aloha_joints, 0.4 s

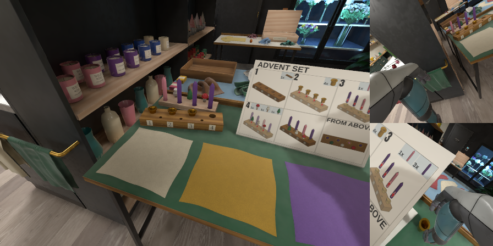R joints 117 79 -77 82 87 -57 6, 780 -667 94, 1 5 -100, 100 -4 1, 57, tips 21 19 153, 30 97 154, 6 97 155. L joints -2 55 75 129 82 -94 5, 409 599 154, 0 0 -100, -100 0 0, 119, tips 21 13 152, 30 -130 154, 6 -130 154. Torso joints 286. Base. Head 4 37. Camera 263 6 450, 80 6 -60, 7 -100 0
[-0.032, 0.956, 1.309, 2.254, 1.426, -1.635, 0.085, 1.00, 0.021, 0.013, 0.152, 0.030, -0.130, 0.154, 0.006, -0.130, 0.154, 2.050, 1.386, -1.349, 1.430, 1.521, -0.990, 0.099, 0.48, 0.021, 0.019, 0.153, 0.030, 0.097, 0.154, 0.006, 0.097, 0.155, 0.286, 0.000, 0.000, 0.000, 0.069, 0.647]

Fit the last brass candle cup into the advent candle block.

[-0.032, 0.957, 1.308, 2.254, 1.426, -1.635, 0.085, 1.00, 0.021, 0.013, 0.152, 0.030, -0.130, 0.154, 0.006, -0.130, 0.154, 2.030, 1.382, -1.352, 1.430, 1.519, -0.966, 0.114, 0.49, 0.021, 0.019, 0.154, 0.030, 0.096, 0.154, 0.006, 0.097, 0.155, 0.286, 0.000, 0.000, 0.000, 0.070, 0.646]
